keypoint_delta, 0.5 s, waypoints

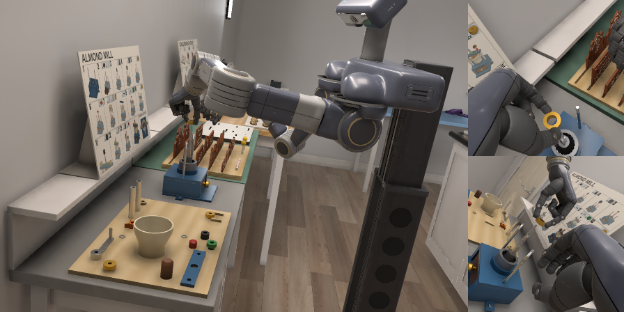R -31 333 1506, -27 85 -45, -39 -53 -75, 20, tips 15 30 124, 21 64 125, 4 64 125, -12 65 122, -28 67 109. L -98 307 1346, 23 93 29, 80 -1 -60, 11, tips 15 -28 125, 15 -64 126, 7 -44 67, -10 -41 60, -21 -40 55. Base. Camera 549, 4 29 96, 99 -13 0

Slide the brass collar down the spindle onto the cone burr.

R500500500502502504498498497t500500500i500500499m500501499r500500500l500501500 L502520496492499512509499499t502495499i501505499m500500500l500500500 B500500500
